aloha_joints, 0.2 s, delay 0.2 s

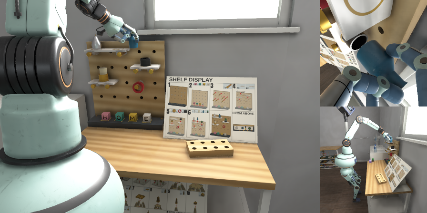R joints -13 25 89 119 -47 -87, 653 -8 432, 56 -51 -66, 49 -43 76, 42, tips 0 29 102, 27 13 149, -26 12 149. Torso joints 301. Base. Camera -424 -311 502, 93 15 -33, 15 -99 -2
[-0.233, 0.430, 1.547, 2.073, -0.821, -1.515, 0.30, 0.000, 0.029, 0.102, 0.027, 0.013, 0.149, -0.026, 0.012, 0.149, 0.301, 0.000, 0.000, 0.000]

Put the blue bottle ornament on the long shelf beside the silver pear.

[-0.323, 0.416, 1.529, 2.128, -0.757, -1.632, 0.19, 0.000, 0.029, 0.102, 0.019, 0.012, 0.148, -0.018, 0.010, 0.147, 0.301, 0.000, 0.000, 0.000]
